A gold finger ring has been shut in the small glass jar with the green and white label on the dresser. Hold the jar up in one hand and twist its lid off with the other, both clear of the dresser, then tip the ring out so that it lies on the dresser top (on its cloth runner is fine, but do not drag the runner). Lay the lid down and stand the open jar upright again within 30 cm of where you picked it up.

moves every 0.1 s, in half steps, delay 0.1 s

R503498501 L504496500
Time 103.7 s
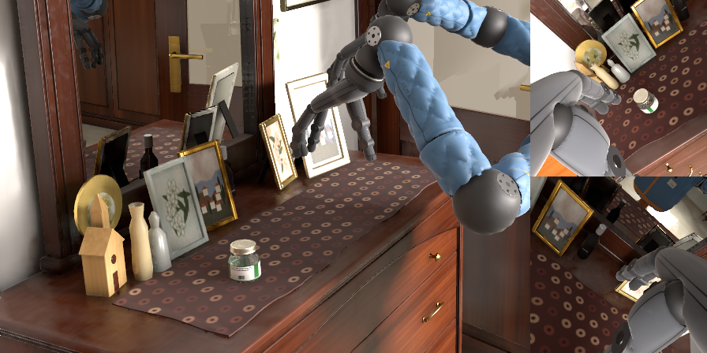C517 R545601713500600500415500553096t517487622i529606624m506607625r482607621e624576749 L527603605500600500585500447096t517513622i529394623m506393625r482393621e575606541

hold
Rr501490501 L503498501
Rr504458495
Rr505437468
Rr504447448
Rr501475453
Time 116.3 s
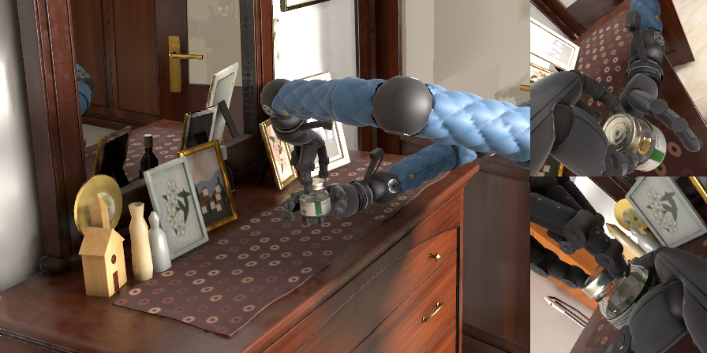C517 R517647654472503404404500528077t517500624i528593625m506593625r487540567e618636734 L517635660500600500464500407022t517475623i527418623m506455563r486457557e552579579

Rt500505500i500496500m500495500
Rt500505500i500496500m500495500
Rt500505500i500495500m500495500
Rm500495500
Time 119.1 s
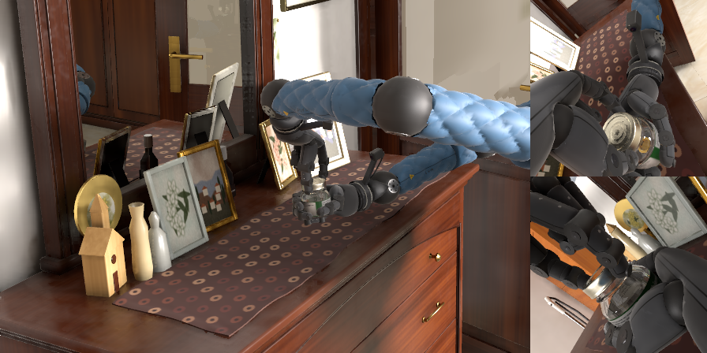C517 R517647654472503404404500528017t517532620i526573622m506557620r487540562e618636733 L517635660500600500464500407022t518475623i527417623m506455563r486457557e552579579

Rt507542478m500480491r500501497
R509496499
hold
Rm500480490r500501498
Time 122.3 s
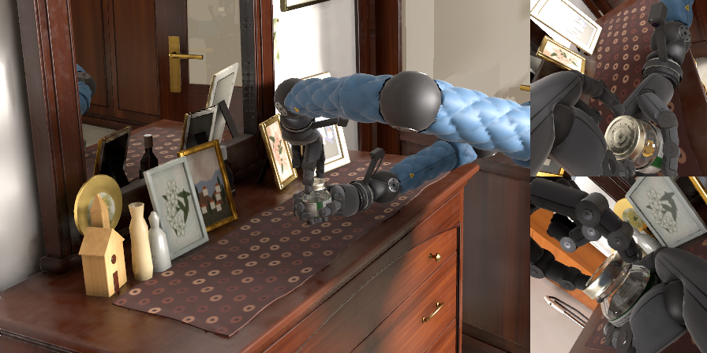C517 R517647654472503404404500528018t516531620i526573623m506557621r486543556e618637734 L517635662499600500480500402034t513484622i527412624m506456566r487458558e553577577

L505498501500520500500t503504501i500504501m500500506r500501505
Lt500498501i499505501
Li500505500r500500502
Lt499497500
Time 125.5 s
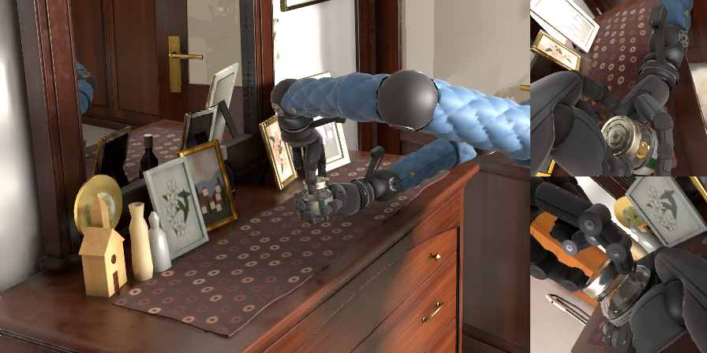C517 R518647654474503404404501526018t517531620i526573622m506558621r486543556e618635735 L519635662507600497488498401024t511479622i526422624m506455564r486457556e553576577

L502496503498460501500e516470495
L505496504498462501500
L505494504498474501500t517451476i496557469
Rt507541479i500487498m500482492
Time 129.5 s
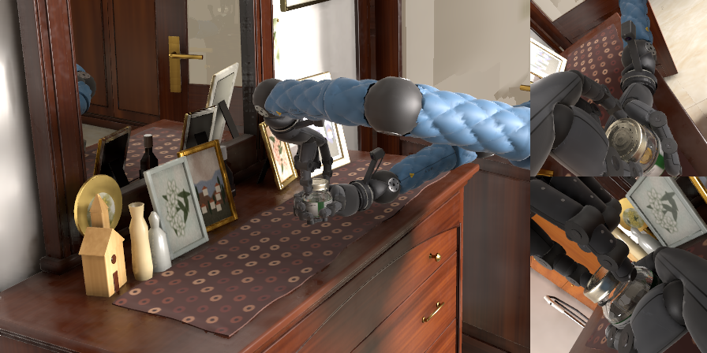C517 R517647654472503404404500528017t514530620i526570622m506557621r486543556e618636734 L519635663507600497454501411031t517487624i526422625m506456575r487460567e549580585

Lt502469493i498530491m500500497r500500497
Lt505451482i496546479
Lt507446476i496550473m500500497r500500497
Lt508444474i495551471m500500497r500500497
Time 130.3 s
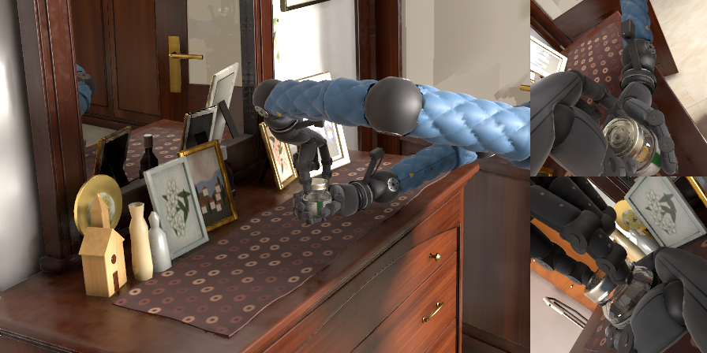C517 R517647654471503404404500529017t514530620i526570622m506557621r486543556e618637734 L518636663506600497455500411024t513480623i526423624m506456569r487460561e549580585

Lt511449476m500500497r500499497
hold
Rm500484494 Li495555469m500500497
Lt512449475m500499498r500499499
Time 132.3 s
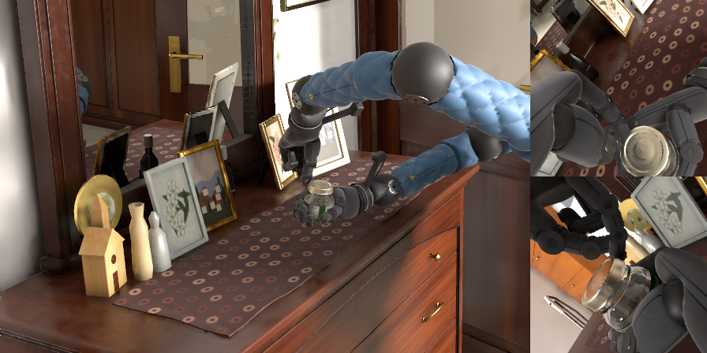C517 R517648651471505404404496528015t510529619i525567623m506554619r486543556e618638732 L515635662505600498535497406000t514443613i524447621m506455563r486457556e559566577

Li497537471
Lt507485489i497535474m500500498r500499499
Lt506490493i498531481m500499498r500499498
Lt504496496i498525486m500499498r500499498
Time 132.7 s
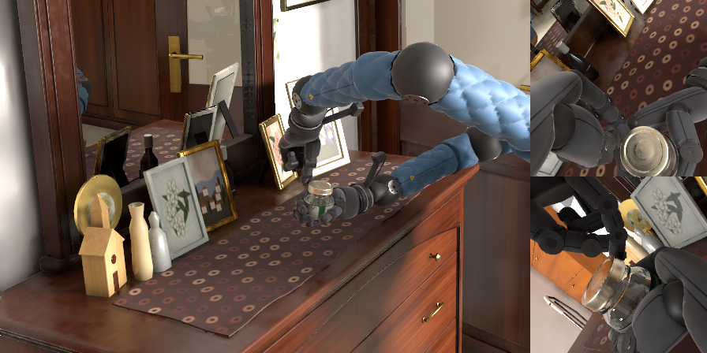C517 R517648651471505404404496529015t510529619i525566623m506555619r486543556e618638731 L515635662505600498535497406000t514443613i524447621m506454563r486457556e559566577

Lt503501499i498519491m500499498r500499498
Lt503507502i499513495m500499498r500499498
L516500495t501509503i499510497
L512492497t500517505i500501500m500501502r500501502
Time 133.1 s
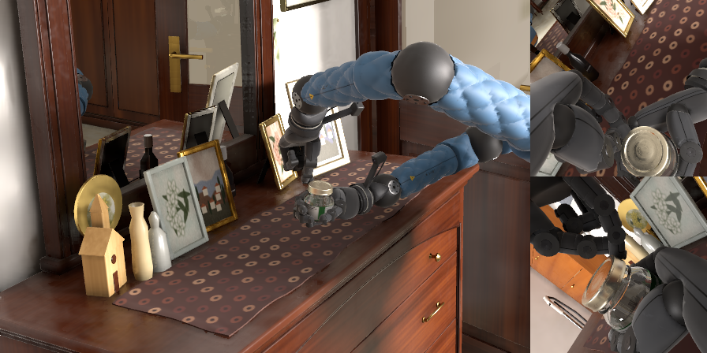C517 R517648652471505404404496529015t510529619i525566623m506555619r486543556e618638731 L515635662505600499535497406000t514447614i524446623m506453561r486456554e559566577

L512484500497504499500t498532508i502483503m500504508r500502507
L514480496497510499500t497539507i502472502m500502510r501504510
L513484495498520501500t502534504i502475500r500502510
L512490497500538504500t503518501i502482498m500500506r500501506
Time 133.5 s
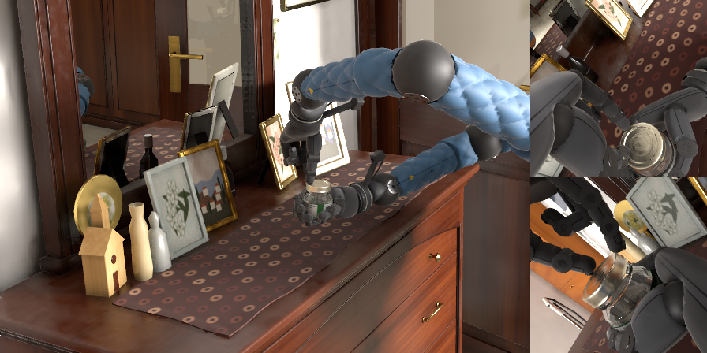C517 R517648654471504404404498529016t513530619i526568623m506555619r486543556e618637733 L516632662505600497532496405015t513474621i526428627m506456567r487459560e559566576

L514496501501552506500i501495499m500500505r500499504
L514498501501560506500t502501501i500501500
L514498501501562506500m500500502r500500501
Rt508543479i499489498 L513498502503560505500i500503499
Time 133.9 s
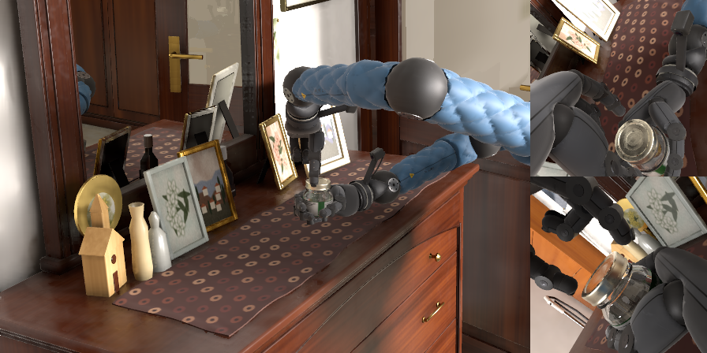C517 R517647654472503404404500528016t514530619i526569623m506555619r486543556e618637734 L518631662501600497503497400041t515492622i527413625m506456574r487460566e556573576

L513498502503554505500t501499501
L510498501501538506500
L507498500500524504500
L504496500501512502500
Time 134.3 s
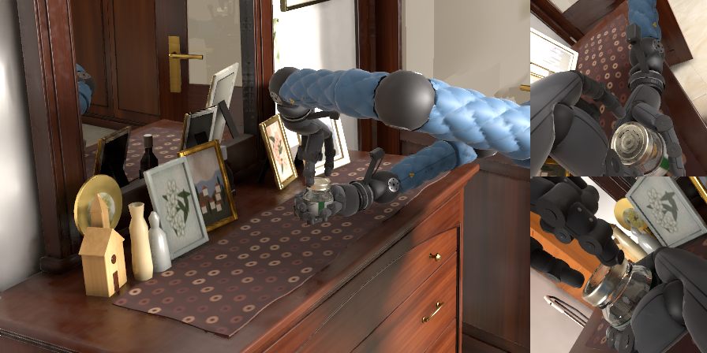C517 R517647654472503404404500528015t513530619i526569623m506555620r486543556e618636734 L520631662496600500461498408038t516491623i527417625m506456575r487460567e552577579

hold
L504498500
Rt507542479
hold
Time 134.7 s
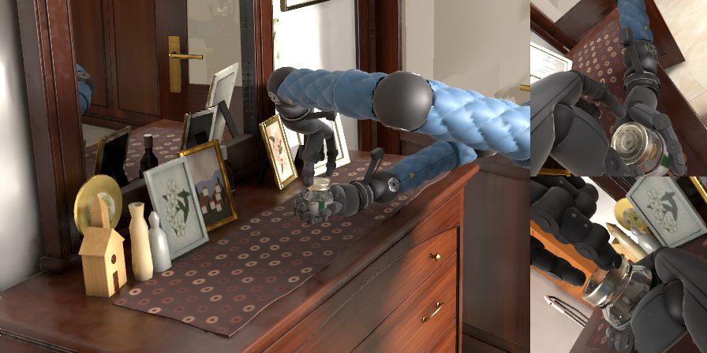C517 R517647654472503404404500528015t513530619i526568623m506555620r486543556e618636734 L520631662495600501454498411037t517490624i527417624m506456575r487460567e552577580

L505504501t500496500i499506500m500500499r500500499
L505512501t500499500i500500501m500501500r500500499
L504516500t500495500i499506500m500500499
L503514501t500502500i500497500m500500501r500500501
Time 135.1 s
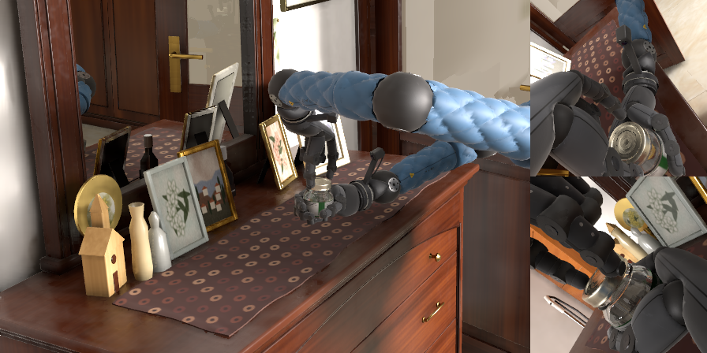C517 R518647654472503404404500528015t512530619i526568623m506555620r486543556e618636734 L520633662495600500454498411034t517488624i527420625m506456574r487460566e552578580

L503506501i500498500r500500501
hold
Lt500501500i500501500
Lt500496500i500505500
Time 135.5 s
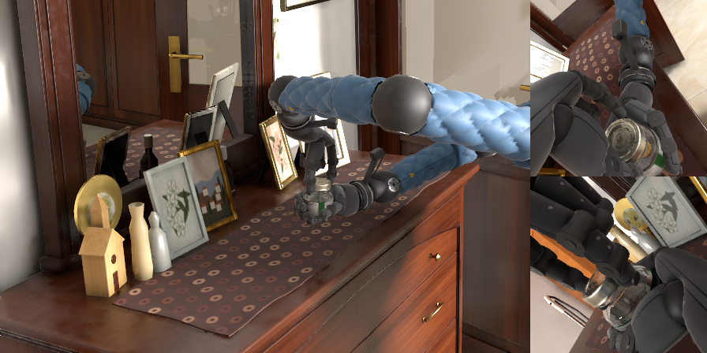C517 R517647654472503404404500528015t512530619i526568623m506555620r486543556e618636734 L520635662495600500454498411036t517490624i527418625m506456575r487460567e552579580

hold
Lt500496500i500505500
Lt500497500i500505500
Rt507542480m500483491 Lt500502500i500505500
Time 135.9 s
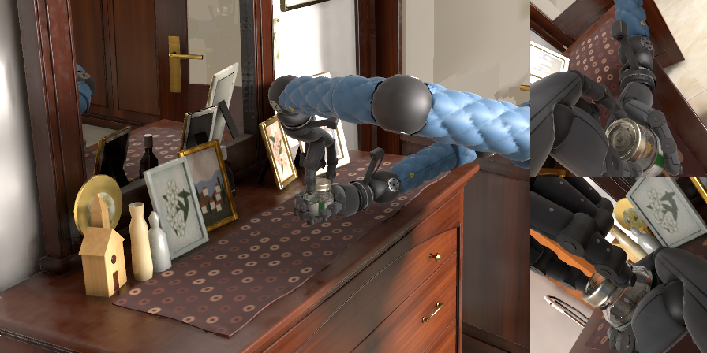C517 R518647654472503404404500528015t512530619i526568623m506555620r486543556e618636734 L520635662495600500454498411031t517487624i526422625m506456575r487460567e552579580

Lt501489499i499512498m500500499r500500499
Lt503466491i498532489m500500497r500500497
Lt506447479i496547476
Lt507445475i496549472m500500497r500500497
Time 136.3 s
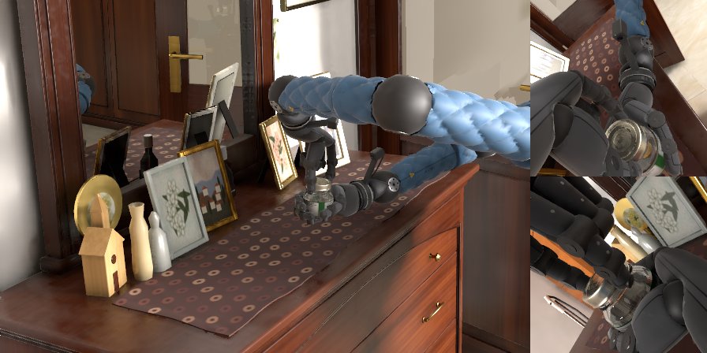C517 R517647654472503404404500528015t511530619i526568623m506555619r486543556e618636734 L520635662495600500454498411028t516485624i526426625m506456574r487460566e552579580

Lt508444474i495552470m500500497r500500497
Li495553469m500500497r500500497
Lt510449476i495555469m500500497r500500497
Li495556468m500500497r500500497
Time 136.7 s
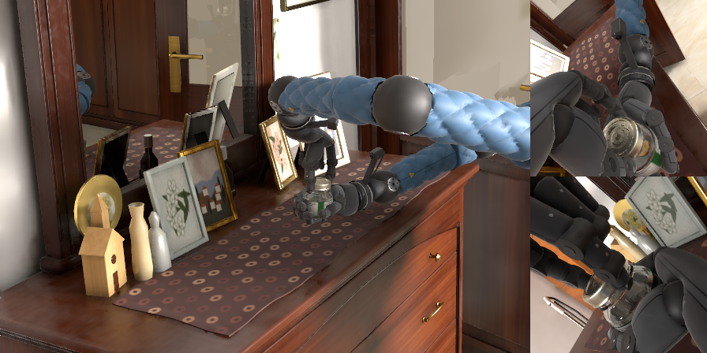C517 R517647654472503404404500528015t511530619i526568623m506555619r486543556e618637734 L520635662495600500455498411024t513480623i526423624m506456570r487460562e552579580

L508494502500486500500
L511494503502462499500t511450476m500500497r500499497
L514494504504448500500
L514494504504442500500t516450476i495556469m500500497e526470473
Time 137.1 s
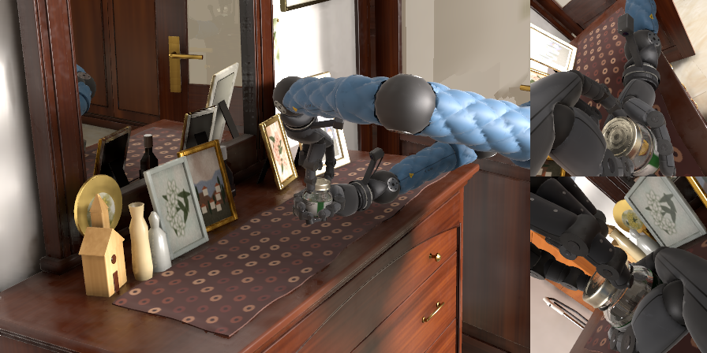C517 R517647654472503404404500528015t511530619i526568623m506555619r486543556e618637734 L520635662495600500468498405023t509479622i526423624m506456567r487460559e553578577

L509494504504456500500m500499498r500499499e520472486
L505492504503478501500e507490496
Le499498503
Lt520451476i496554471m500500499r500499499
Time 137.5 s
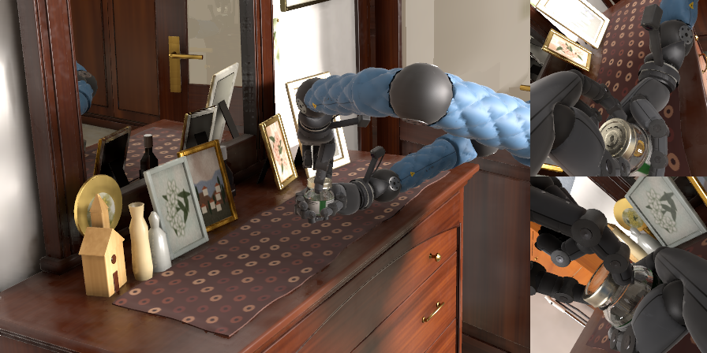C517 R518647654473503404404501527015t511530619i526569623m506555619r486543556e618636735 L523635662496600500496500400022t507478622i526425623m506455564r487458557e557573572

hold
L489494504501484502500
L474494504503466501500
Rt512542478i499489498m500483492 L471494498504446502500
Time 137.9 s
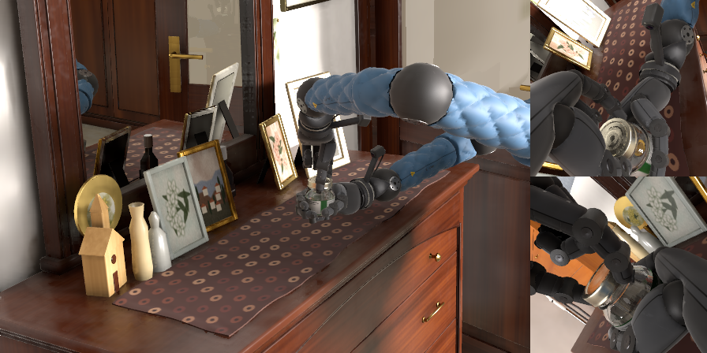C517 R519647654474503403403502526015t511531619i526569623m506555619r486543556e618635736 L523635662496600500499500400022t509478622i526424623m506455563r486457556e558573572

L474496495503428505500t514450475i495554472
L477496493503426505500
L491498496504442502500e543410556
L502498499503458501500t513454478i495556471e541418566
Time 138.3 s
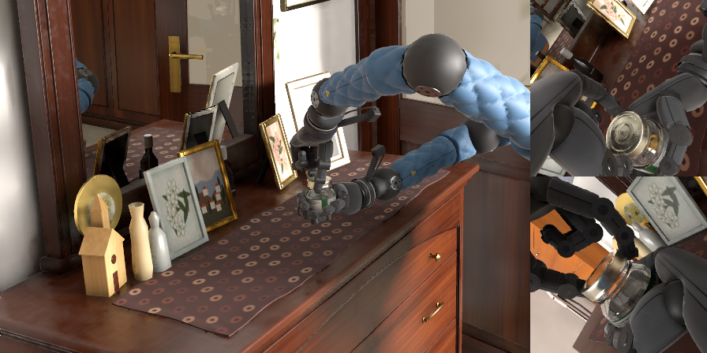C517 R520647654475503403403503525015t516532619i526572623m506555619r486543556e618635736 L519635661495600500535502406022t511477622i526423623m506455563r486457556e564560575

L505496497500462500500e540432567
L519502496499466498500t510479488i496543472e526458545
Rt513539481i499487498m500493498 L517504493497478499500t507486493i498532478e510484517
Rt513538481i499488498m500494497 Lt507485493e500498507
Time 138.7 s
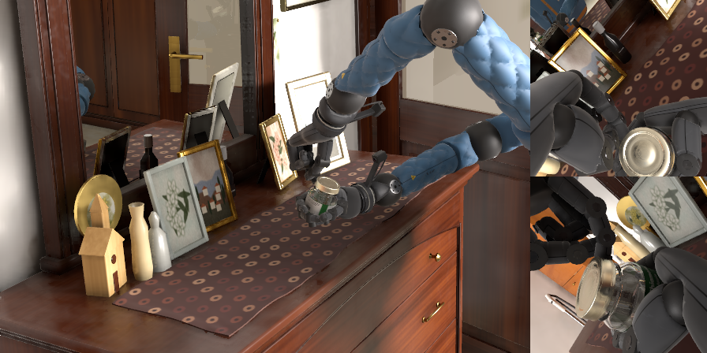C517 R518648652472504404404498527008t509534617i526571623m506546616r486543556e618638733 L518634661495600501565504424000t515444610i524451617m506455563r486457556e572547586

Lt508483491i498532476
Lt508482489i497533474
R507494500500500500500 L503496501500500500500
L504498500
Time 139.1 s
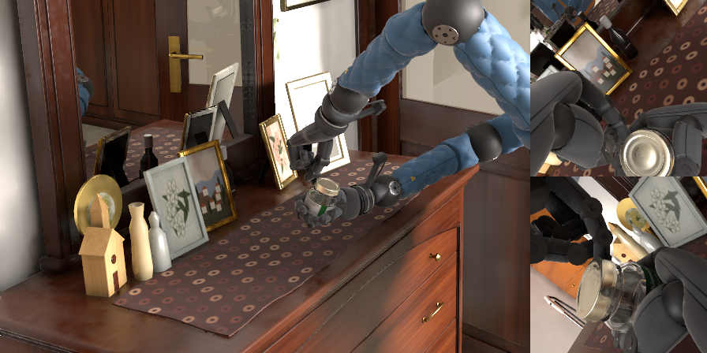C517 R518649652471504404404497528009t508533618i526570622m506546617r486543556e618639732 L517634661494600501568504427000t514443612i524451619m506455564r486457556e572546586

Lt507484488i498527476
Lt507484489i498524478
L512498500t507485490i499523478
Lt506487491
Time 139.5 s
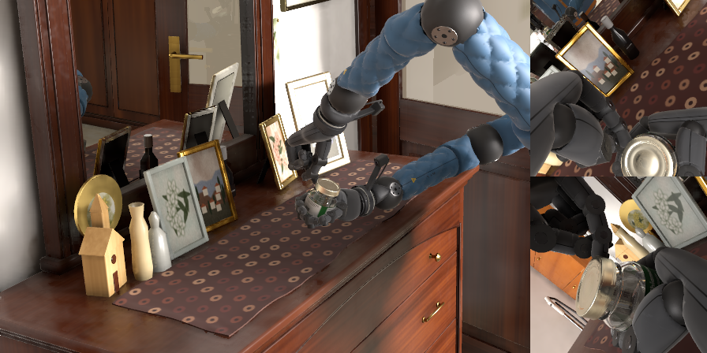C517 R518649651471505404404494529009t510533618i526571622m506546617r486543556e619639731 L517634661494600501568505427000t513442611i523459616m506454564r486457556e572546586

Lt505492495i499517484m500499497r500499498
Lt504497499i499512489
Lt503503504i500506494r500499498
Lt502509506i500501497m500499498r500499498
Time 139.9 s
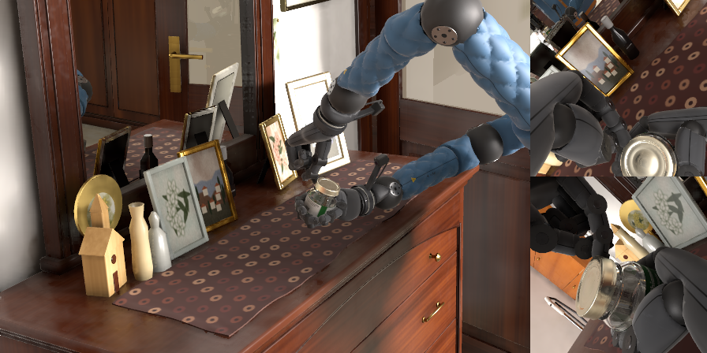C517 R518649651471505404404494529009t510534618i526571622m506546617r486543556e619639731 L517634661494600501568505427000t513443612i523458616m506453563r486457555e572546587

Lt501514508i500496501m500499498
Lt500520508i501491503m500499498r500499498
R508494505 Lt499527510i501485506m500500498r500499499
Rt511538481i499485498m500493496 Lt500526508i502479506m500503506r500502506
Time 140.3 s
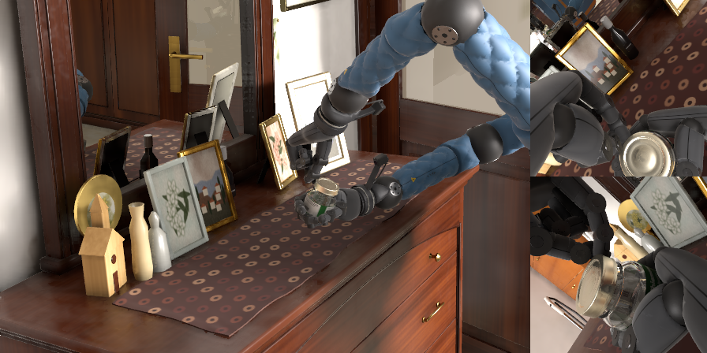C517 R518649652471504404404495529009t511534618i526572623m506546617r486543556e619639732 L517634661494600501568505427000t512449617i524452618m506453561r486457553e572546586

L506496499t503530506i502477505m500503511r500503511
L503488501t503533502i502481502e486518485
L501478502t506539500i502483501m500500506e483526475
L505472501t508540498i501487501m500500505r500500504e487524470
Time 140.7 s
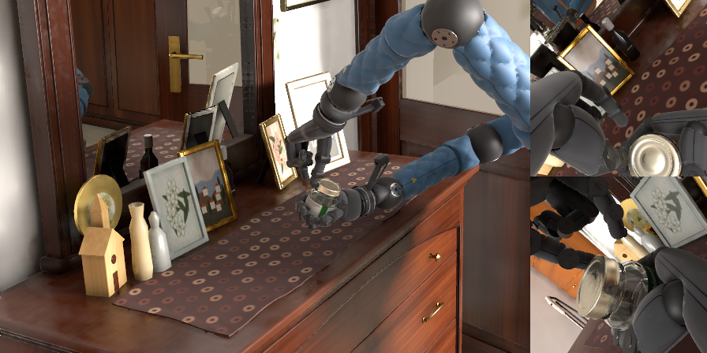C517 R518649651471504404404496529009t509534618i526572623m506546617r486543556e619639732 L516632662494600501568505427011t510469623i526427624m506456570r487460562e571548584

R504490500500498496500t511538481i499486498 L510472501t512529496e491522473
R506494499498498489500e494482506 L509480499500504500500t502501500i500497500e487524478
R505494501494500482500 L506494499499510498500t498488502e481530479
R505492504493500476500t509537481i499483498 L505502497498514497500t496485503i500501500e476538479
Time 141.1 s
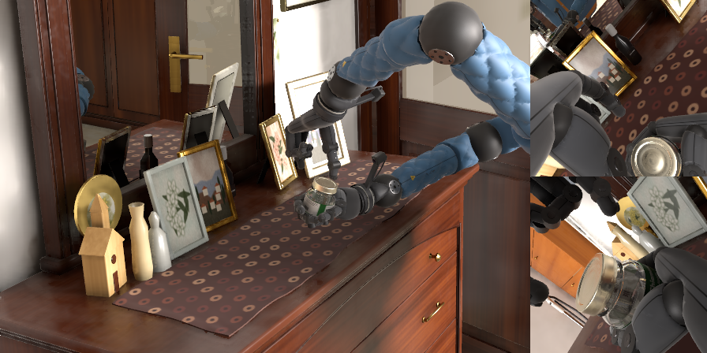C517 R518649652472504404404500528009t511535618i526574623m506546617r486543556e618638733 L517627662495600501567504426056t520508621i527414625m506456575r487460566e569553578

R505496504492500470500 L508506498500516496500t498491501
R501494506491500466500 L508506498500518496500t500495500
R500492504490500464500 L508502498498518497500
R502494503492500470500 L509502499498516497500
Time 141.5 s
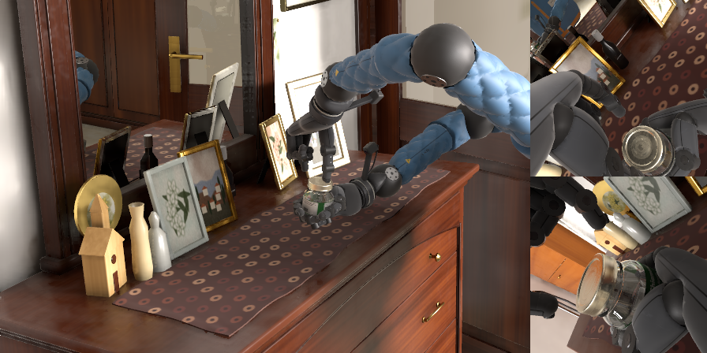C517 R518648653473504404407522528009t511535618i526574623m506546617r486543556e614623736 L518629661498600501558502418041t516493624i527415625m506456575r487460566e565560573

R502494503494500478500 L507502500500514496500
R502494503497500488500
hold
hold
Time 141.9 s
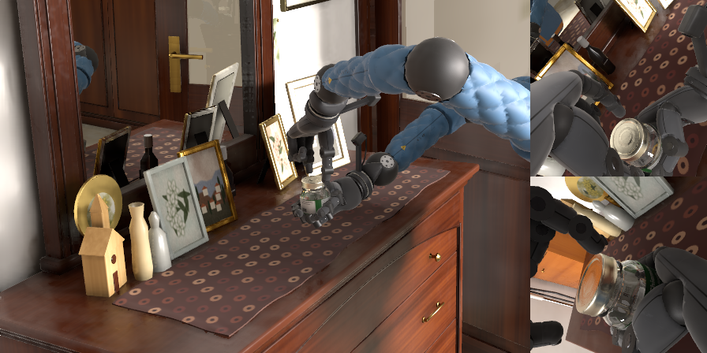C517 R517648654473503404412540526009t511535618i526574623m506546617r486543556e613616735 L519629661501600500550500413039t516492624i527415625m506456575r487460566e563564571

Rt508536482i499483498
hold
hold
R500496500
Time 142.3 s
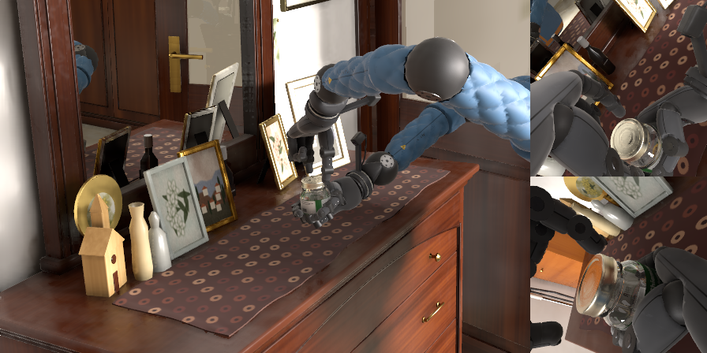C517 R517648654473504404412540526009t510535618i526575623m506546617r486543556e613615735 L519629661501600500550500413039t516492624i527415625m506456575r487460566e563564571

Ri499482497
R503498501
hold
hold
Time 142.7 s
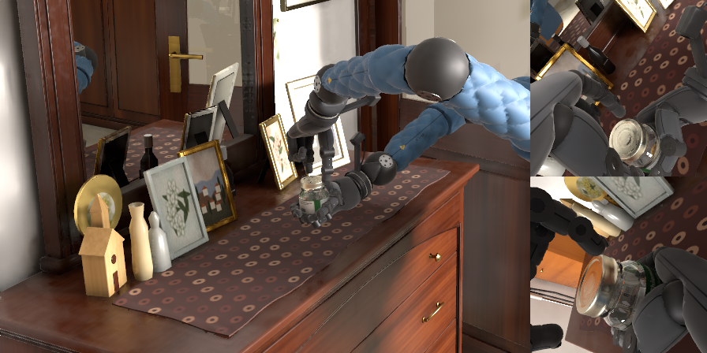C517 R517648654473504404412540526009t510535618i526574623m506547617r486543556e613616735 L519629661501600500550500413039t516492624i527415625m506456575r487460566e563564571

L497500506504500495500i500501500
L490504511507500491500t500495500i499509500m500500499r500500499
L493512509505500492500t500501500i500501500m500500501r500500501
L500516504t500495500i499506500m500500499r500500499
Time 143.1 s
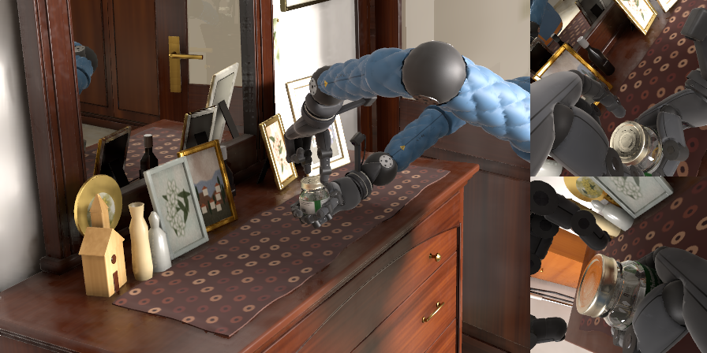C517 R517648654473504404412540526009t510535618i526573622m506547617r486543556e613616735 L517630662504600502550500413037t517491624i527418625m506456575r487460566e562566572

L504514502t500501500i500497500m500500501r500500501
L505510501
hold
hold
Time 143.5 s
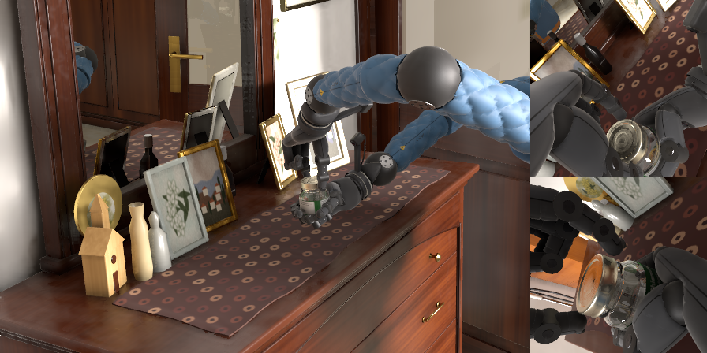C517 R517648654473504404412540526009t510535618i526573622m506547617r486543556e613616735 L517634663505600503550500413035t517489624i527419625m506456575r487460567e560567573

hold
Lt500496500i499505500
Lm500500499
Lt500496500
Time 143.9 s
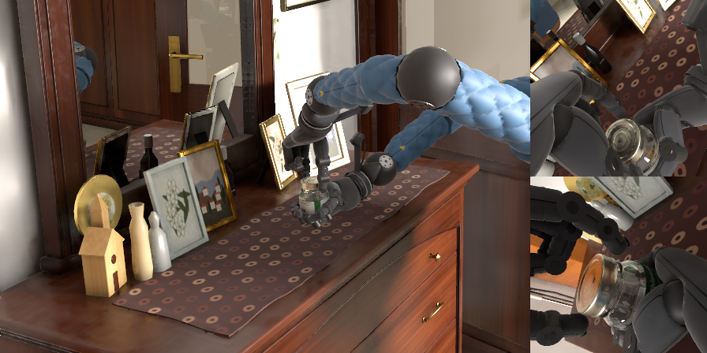C517 R517648654473504404412540526009t510535618i526573622m506547617r486543556e613616735 L517634663505600503550500413036t516490624i527419625m506456575r487460567e560567573

Lt500497500i499505500
Lt500497500
Lt500501500i500501500
Lt502479496i499520495m500500499r500500498
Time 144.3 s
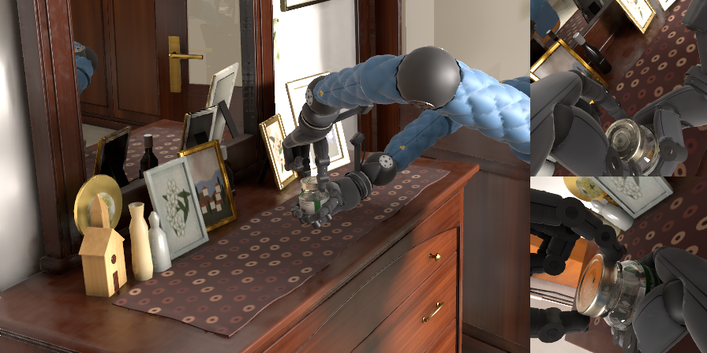C517 R517648654473504404412540526009t510535618i526573622m506547617r486543556e613616735 L517634663505600503550500413030t516487624i526424625m506456575r487460567e560567573

Lt504458487i497539484m500500497r500500497
Rt508536482i499484498 Lt507445475i496550472
Lt507447476m500500497r500500497
Lt508446474i496552470m500500497r500500497
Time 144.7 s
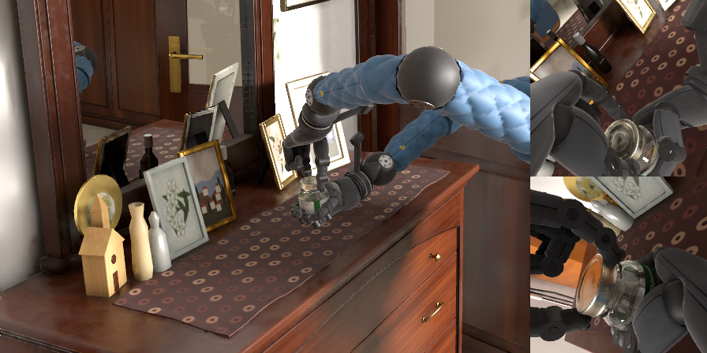C517 R516648654473504404412540526009t510535618i526573622m506547617r486543556e613616735 L517634663505600503550500413026t516483623i526426624m506456572r487460564e560567573

Ri499485498 Lt508448475i495554470m500500497r500500497
Lt508450476i495555470m500500497r500500497
hold
Lt508451477i495557469m500500497r500499497
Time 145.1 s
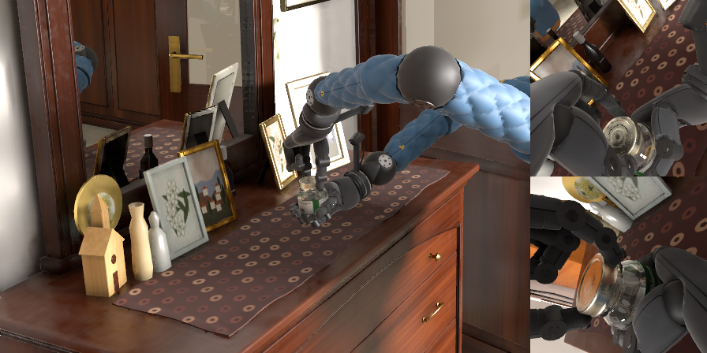C517 R516648654472504404412540527009t510535618i526574623m506547617r486543556e613616735 L518634663506600503550500414023t515479623i526422624m506456569r487460561e561567573

R504496500500500500500
hold
Rt507535483i499483498 Li495557469m500500497r500499498
hold
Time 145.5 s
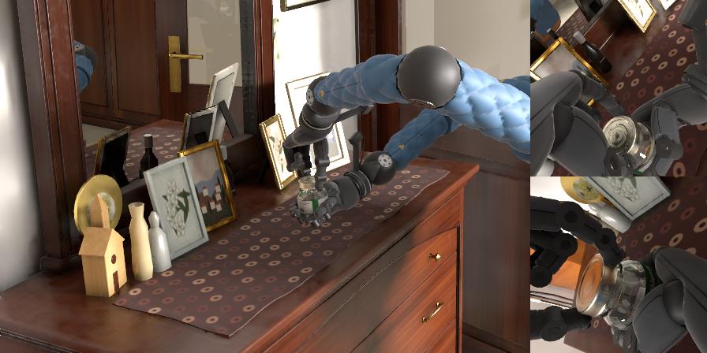C517 R516648654472504404413541527009t510535618i526574622m506547617r486543556e612615735 L517634663506600503550500414023t515478623i526421624m506456566r487459558e561567573

Rt506532485i499485498
Rt503516495i500493499m500497498
Rt501500500i500500499m500501500
Rt500499500i500501500
